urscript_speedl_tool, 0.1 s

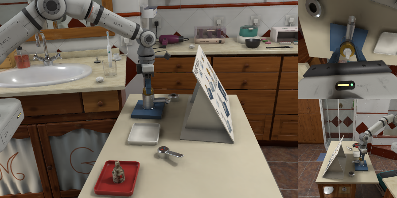R -21 424 1110, 0 100 0, 10 0 -100, 47. Camera 533, -2 39 92, 100 4 0

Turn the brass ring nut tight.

speedl(in_tool([0.002, -0.007, 0.005, 0.00, 0.00, 0.71]), a=5)
rq_move(164)
